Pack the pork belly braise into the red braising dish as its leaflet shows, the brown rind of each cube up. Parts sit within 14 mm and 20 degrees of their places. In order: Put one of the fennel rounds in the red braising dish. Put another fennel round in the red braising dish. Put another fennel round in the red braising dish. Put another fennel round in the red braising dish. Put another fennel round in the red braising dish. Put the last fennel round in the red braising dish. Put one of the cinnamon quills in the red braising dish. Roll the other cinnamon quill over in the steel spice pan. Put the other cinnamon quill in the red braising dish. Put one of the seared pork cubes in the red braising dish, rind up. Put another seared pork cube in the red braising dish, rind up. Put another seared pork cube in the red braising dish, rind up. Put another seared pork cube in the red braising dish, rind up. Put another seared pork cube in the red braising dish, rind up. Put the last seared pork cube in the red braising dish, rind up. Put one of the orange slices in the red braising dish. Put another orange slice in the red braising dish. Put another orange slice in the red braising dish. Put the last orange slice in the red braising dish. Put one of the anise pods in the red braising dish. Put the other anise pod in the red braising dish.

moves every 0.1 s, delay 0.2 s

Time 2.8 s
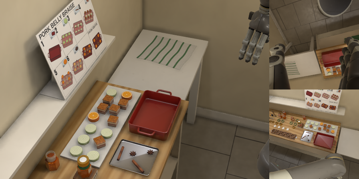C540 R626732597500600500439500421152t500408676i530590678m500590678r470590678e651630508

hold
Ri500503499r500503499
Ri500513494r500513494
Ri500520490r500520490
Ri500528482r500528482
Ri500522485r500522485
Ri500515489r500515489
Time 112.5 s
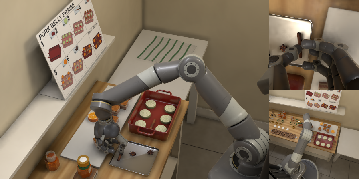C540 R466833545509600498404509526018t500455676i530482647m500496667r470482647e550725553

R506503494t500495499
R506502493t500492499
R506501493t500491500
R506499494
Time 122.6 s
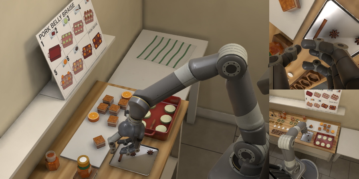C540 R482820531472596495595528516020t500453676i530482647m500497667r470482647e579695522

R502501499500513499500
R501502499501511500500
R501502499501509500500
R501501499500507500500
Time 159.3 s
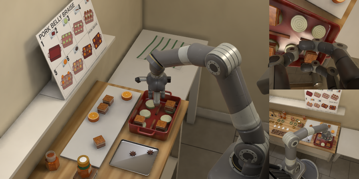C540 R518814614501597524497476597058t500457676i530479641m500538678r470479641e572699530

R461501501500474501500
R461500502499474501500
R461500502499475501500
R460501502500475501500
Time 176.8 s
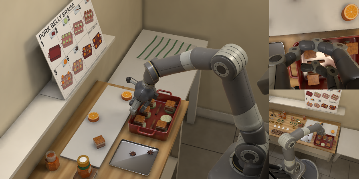C540 R494813590474595516550499586051t500463676i530479641m500539678r470479641e576696523

R462499455498518497500
R462499455498518498500
R463500455498517498500
R465500457498514498500
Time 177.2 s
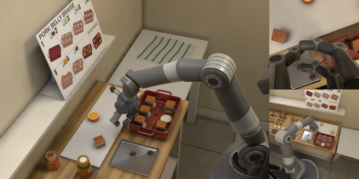C540 R477813570483597519571498570051t500463676i530479641m500539678r470479641e565700513

R467500461498511499500
R475500470498508500500
R483500480499505500500
R492499491499502500500
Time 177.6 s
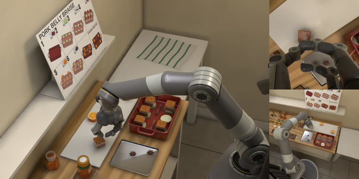C540 R462813552490598520585498552051t500463676i530479641m500539678r470479641e553707504

hold
R500500501
R500500500
Rt500496500
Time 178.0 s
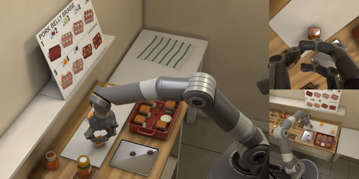C540 R457813546492598519588498548051t500463676i530479641m500538678r470479641e550710502

hold
hold
hold
hold
hold
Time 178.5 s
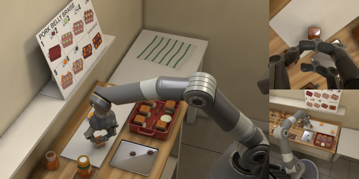C540 R457813546491598519588499548055t500460676i530479641m500538678r470479641e550710502

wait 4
R497505506
R494511511
R492519515
R492523516
R493522513
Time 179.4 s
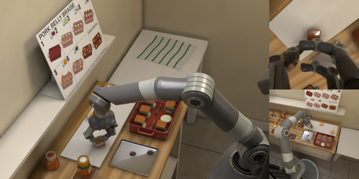C540 R456815548491598519587498548055t500460676i530479641m500538678r470479641e548711503

R496519508
R499515504
R500511502
R500506501
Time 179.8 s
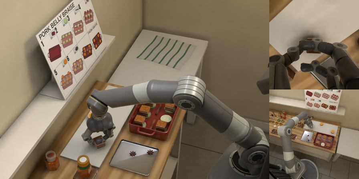C540 R453825554492598519588498548055t500460676i530479641m500538678r470479641e542717506

hold
hold
hold
Rt500507500m500494500
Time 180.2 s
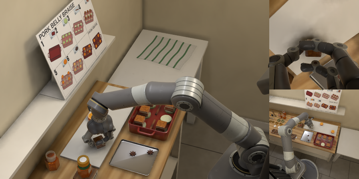C540 R453828554491598519588498548055t500460676i530479641m500539678r470479641e541718506

Rm500496501
hold
Rm500496501
Rt500502500m500496501
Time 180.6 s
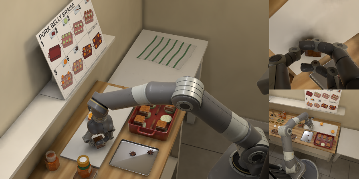C540 R453828554491598519587499548047t500465676i530479641m500535679r470479641e541718506

Rm500496501
Rm500496501
Rt500503500m500496501
Rt500504500m500496501
Rt500505500m500495501
Rt500506499m500494500
R500500500
R500499500t500505498
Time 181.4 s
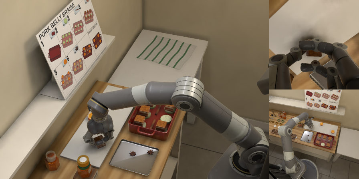C540 R453828554491598519587499548041t500468676i530479641m500532682r470479641e541718506

R500492500
R500482500
R501468500
R505460503500499500500
